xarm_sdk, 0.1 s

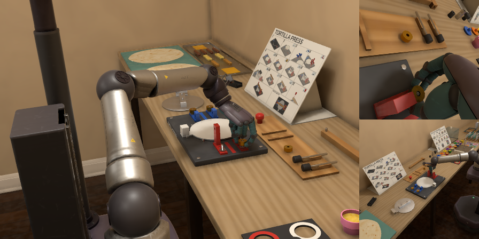R 466 402 48, 0 0 -100, 67 -75 0, 22, tips 15 28 124, 24 65 125, 6 66 126, -9 40 59, -21 40 54. Base. Camera -12 -822 682, 20 90 -39, 97 -25 -7
arm.set_servo_cartesian([466.4, 402.2, 48.2, 179.8, 0.0, 41.7])
arm.set_gripper_position(196)
arm.move_thumb(14.6, 28.2, 124.5)
arm.move_index(23.8, 64.6, 124.8)
arm.move_middle(5.6, 66.0, 125.7)
arm.move_ring(-9.3, 39.8, 59.4)
arm.move_little(-21.4, 40.1, 53.7)
base.move(0.0, 0.0, 0.0)

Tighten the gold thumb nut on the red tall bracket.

arm.set_servo_cartesian([466.3, 401.1, 49.3, 180.4, -0.1, 64.7])
arm.set_gripper_position(251)
arm.move_thumb(15.3, 25.5, 124.3)
arm.move_index(23.9, 68.0, 124.8)
arm.move_middle(5.6, 69.5, 125.7)
arm.move_ring(-9.4, 39.9, 59.7)
arm.move_little(-21.2, 40.1, 54.2)
